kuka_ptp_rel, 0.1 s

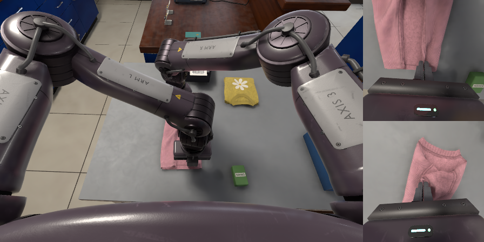R joints 97 -5 -126 62 -60 22 -39, 547 20 28, 0 0 -100, 34 -94 0, 2. L joints 96 3 -115 108 -65 -2 13, 329 -33 22, 0 0 -100, 0 -100 0, 3. Torso joints 727. Base. Head 0 57. Camera 126 0 604, 54 0 -84, 0 -100 0

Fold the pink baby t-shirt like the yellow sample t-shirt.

R: PTP_REL {A1 -0.09, A2 -0.19, A3 0.01, A4 -0.17, A5 -0.03, A6 0.03, A7 0.07}
R: GRIP(1.7)
L: PTP_REL {A1 -0.01, A2 0.17, A3 -0.06, A4 0.13, A5 0.04, A6 -0.05, A7 -0.06}
L: GRIP(1.6)
